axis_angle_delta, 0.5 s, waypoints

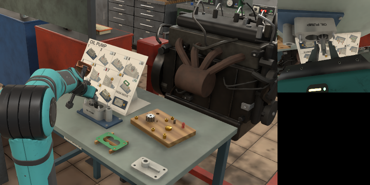R 527 404 935, 69 30 -67, -39 92 0, 31. Camera -257 -671 1583, 64 64 -42, 71 -70 4

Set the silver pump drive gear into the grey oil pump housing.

position: 0.1 0.0 0.3; gripper: 0.0
